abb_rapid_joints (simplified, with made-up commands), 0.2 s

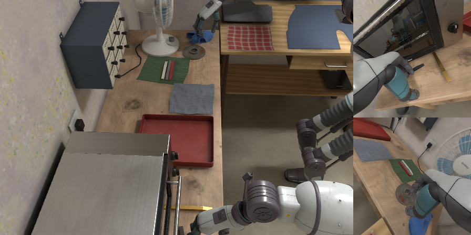R joints 85 79 -64 115 75 -51 11, 661 -380 934, 0 -1 -100, 89 45 0, 47, tips 21 24 153, 30 92 155, 6 92 155. L joints 14 72 14 99 60 -54 21, 642 678 879, 4 1 -100, -97 -22 -4, 55, tips 21 -20 153, 30 -96 155, 6 -96 155. Torso joints 435. Base. Camera 677 1075 1855, 8 -67 -74, -100 -7 -4
T_ROB_R: MoveAbsJ [85.1,78.7,-64.0,115.1,75.2,-51.0,10.8], v10, fine, tool0;
T_ROB_R: g_MoveTo 46.9;
T_ROB_R: Set_thumb [21.2,24.4,152.9];
T_ROB_R: Set_index [29.9,91.6,154.5];
T_ROB_R: Set_middle [6.0,91.8,154.8];
T_ROB_L: MoveAbsJ [13.6,72.2,13.5,98.7,59.7,-54.3,21.2], v10, fine, tool0;
T_ROB_L: g_MoveTo 54.7;
T_ROB_L: Set_thumb [21.1,-20.5,153.4];
T_ROB_L: Set_index [29.9,-95.6,154.9];
T_ROB_L: Set_middle [5.7,-95.5,154.7];
Set_torso [435.4];
Set_base [0.0,0.0,0.0];

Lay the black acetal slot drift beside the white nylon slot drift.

T_ROB_R: MoveAbsJ [85.0,78.7,-64.0,115.1,75.2,-51.0,10.7], v10, fine, tool0;
T_ROB_R: g_MoveTo 46.8;
T_ROB_R: Set_thumb [21.3,24.2,153.0];
T_ROB_R: Set_index [29.9,91.7,154.5];
T_ROB_R: Set_middle [6.0,91.9,154.7];
T_ROB_L: MoveAbsJ [23.4,73.0,3.7,92.6,60.8,-52.2,18.8], v200, fine, tool0;
T_ROB_L: g_MoveTo 54.6;
T_ROB_L: Set_thumb [21.2,-21.1,153.4];
T_ROB_L: Set_index [29.9,-95.0,154.9];
T_ROB_L: Set_middle [5.7,-94.8,154.9];
Set_base [0.1,0.0,0.0];
